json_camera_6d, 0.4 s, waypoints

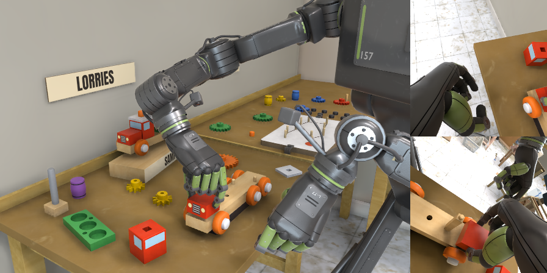R -2 120 752, -2 94 34, 80 21 -55, 26, tips 15 19 124, 15 75 125, 6 45 63, -10 43 56, -22 42 51. L 102 163 650, -31 56 77, 49 -59 63, 15, tips 17 -26 106, 18 -68 107, 7 -43 74, -10 -40 66, -21 -39 59. Base. Camera 1244, 1 -94 -34
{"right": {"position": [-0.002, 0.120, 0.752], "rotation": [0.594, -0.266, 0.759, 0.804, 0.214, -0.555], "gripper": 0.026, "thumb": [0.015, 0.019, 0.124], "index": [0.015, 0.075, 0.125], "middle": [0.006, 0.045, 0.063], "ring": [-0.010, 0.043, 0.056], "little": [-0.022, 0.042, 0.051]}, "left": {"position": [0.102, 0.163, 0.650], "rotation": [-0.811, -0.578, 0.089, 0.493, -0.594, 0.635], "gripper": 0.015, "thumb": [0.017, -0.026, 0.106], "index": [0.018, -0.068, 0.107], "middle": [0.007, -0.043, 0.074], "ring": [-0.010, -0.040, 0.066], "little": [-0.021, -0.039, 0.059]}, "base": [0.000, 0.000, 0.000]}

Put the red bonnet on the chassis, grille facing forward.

{"right": {"position": [-0.003, 0.130, 0.756], "rotation": [0.594, -0.266, 0.759, 0.804, 0.214, -0.555], "gripper": 0.011, "thumb": [0.016, 0.031, 0.122], "index": [0.016, 0.063, 0.123], "middle": [0.006, 0.044, 0.063], "ring": [-0.010, 0.043, 0.056], "little": [-0.022, 0.042, 0.050]}, "left": {"position": [0.102, 0.163, 0.650], "rotation": [-0.810, -0.579, 0.089, 0.493, -0.592, 0.638], "gripper": 0.016, "thumb": [0.017, -0.026, 0.106], "index": [0.017, -0.069, 0.108], "middle": [0.007, -0.043, 0.073], "ring": [-0.010, -0.040, 0.066], "little": [-0.021, -0.039, 0.058]}, "base": [0.000, 0.000, 0.000]}
